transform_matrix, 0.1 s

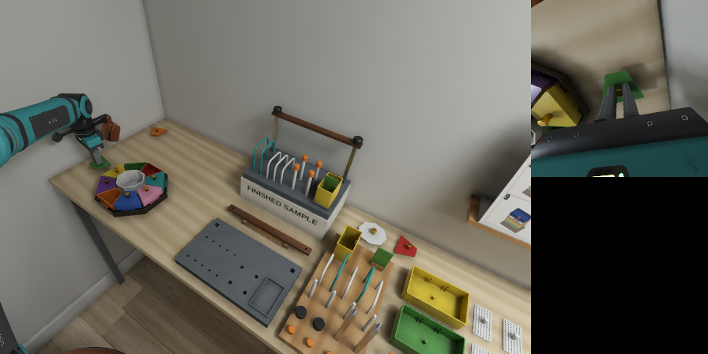R 793 183 42, 0 0 -100, 53 85 0, 12. Base. Camera 45 -512 764, 73 5 -68, 13 -99 7
matrix: -0.846 0.533 0.002 0.793 0.533 0.846 -0.001 0.183 -0.002 0.000 -1.000 0.042; gripper: 0.012
base: 0.000 0.000 0.000

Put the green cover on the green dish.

matrix: -0.960 0.280 0.001 0.787 0.280 0.960 -0.001 0.133 -0.002 -0.001 -1.000 0.090; gripper: 0.000
